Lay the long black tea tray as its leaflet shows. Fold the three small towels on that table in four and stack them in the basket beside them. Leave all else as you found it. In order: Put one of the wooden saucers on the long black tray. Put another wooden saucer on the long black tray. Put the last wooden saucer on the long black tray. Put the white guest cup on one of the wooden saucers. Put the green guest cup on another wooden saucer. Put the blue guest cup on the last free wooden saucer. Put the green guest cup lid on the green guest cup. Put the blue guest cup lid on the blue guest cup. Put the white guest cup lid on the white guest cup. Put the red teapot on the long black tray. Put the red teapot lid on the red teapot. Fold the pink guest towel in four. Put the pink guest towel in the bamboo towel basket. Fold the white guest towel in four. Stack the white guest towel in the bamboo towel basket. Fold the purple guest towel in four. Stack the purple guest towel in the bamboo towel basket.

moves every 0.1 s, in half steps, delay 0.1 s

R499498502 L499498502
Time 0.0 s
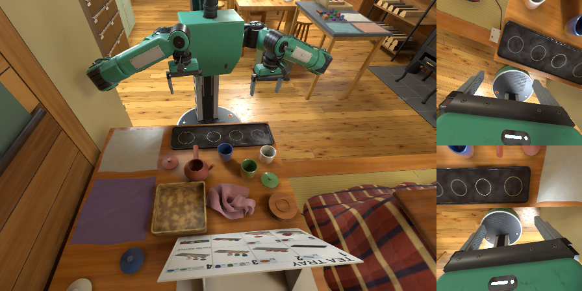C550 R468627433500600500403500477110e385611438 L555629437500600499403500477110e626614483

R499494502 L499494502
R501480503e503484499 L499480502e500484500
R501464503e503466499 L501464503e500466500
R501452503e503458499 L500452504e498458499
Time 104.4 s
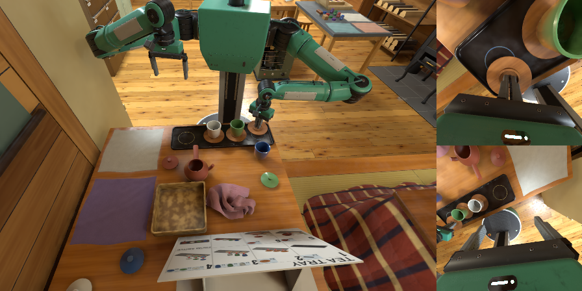C550 R456607429500600500402500519110e382591467 L555676430500600500424500565004e647617430

L499502502
L499498502
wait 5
L502500501
L501500498
L501500498
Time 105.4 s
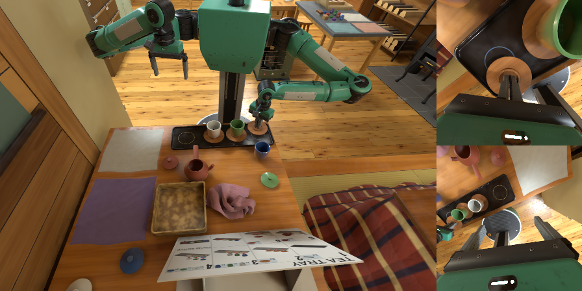C550 R456607429500600500402500519110e382591467 L555676430500600500424500565004e647617430

L500500496
L500500491
L499500488
L499500488
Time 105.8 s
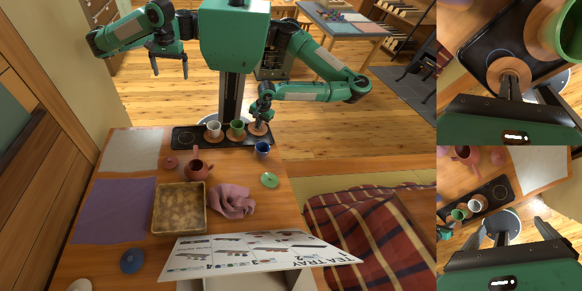C550 R456607429500600500402500519110e382591467 L555676428500600500424500565004e647617430

L501500489
L501500489
L499500488
L499500488
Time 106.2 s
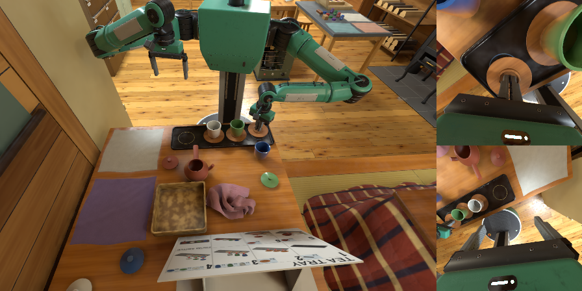C550 R456607429500600500402500519110e382591467 L555676426500600500424500565004e647617430

L501500489
L500500491
L501500489
L499498488
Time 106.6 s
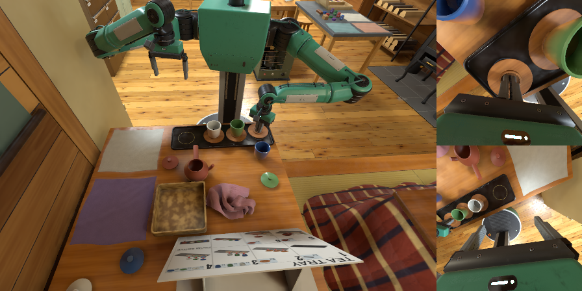C550 R456607429500600500402500519110e382591467 L555677423500600500424500565004e647616430

L500498491
L499500493
L500500496
L501500498
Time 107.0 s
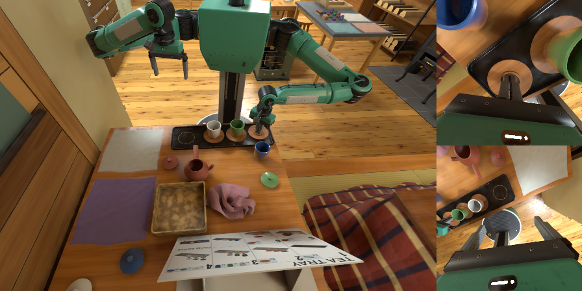C550 R456607429500600500402500519110e382591467 L555677421500600500424500565004e646616429

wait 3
L500500500
L499502497
L498500495
L498500495
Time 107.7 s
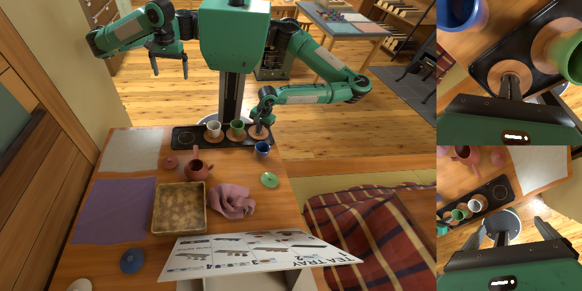C550 R456607429500600500402500519110e382591467 L554677420500600500424500565004e646616429

L498500495
hold
L498502499
hold
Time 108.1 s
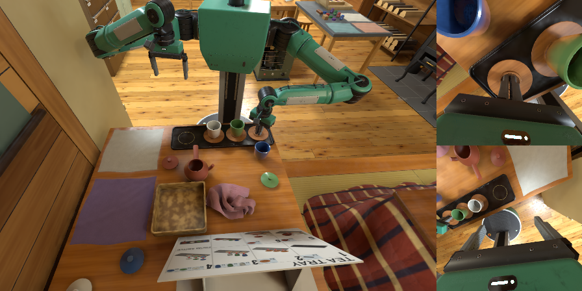C550 R456607429500600500402500519110e382591467 L554677419500600500424500565004e646616429

hold
L500494500
L500486500500500500505
L499474502
L500464504500500500505
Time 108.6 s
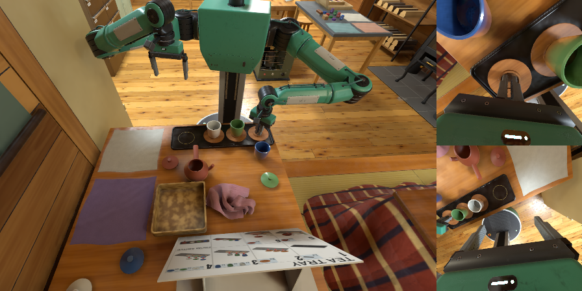C550 R456607429500600500402500519110e382591467 L554674419500600500424500565009e646615428

L501456503
L500454500500500500504
L499456497
L499458493500500500510
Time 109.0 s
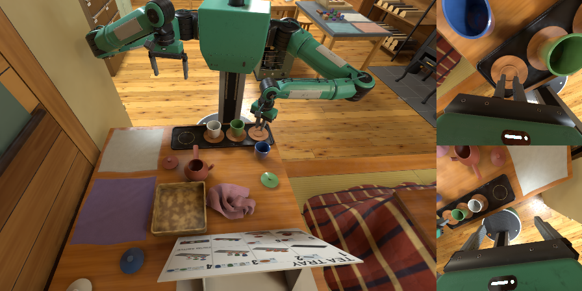C550 R456607429500600500402500519110e382591467 L554665419500600500424500565017e646611428

L499460484
L499462475500500500524
L499470462
L498478450500500500524
